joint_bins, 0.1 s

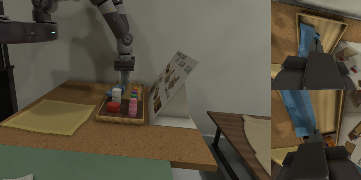R joints -30 81 -12 75 -3 33 -57, 512 68 870, 6 0 -100, 100 0 6, 4. L joints 9 65 5 88 4 19 78, 506 252 865, 4 -1 -100, 100 0 4, 5. Torso joints 816. Base. Camera 591 -828 1134, -2 95 -31, 100 5 8

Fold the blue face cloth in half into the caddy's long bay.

130 137 127 114 128 131 126 9 128 136 126 118 129 129 127 9 128 128 128 128
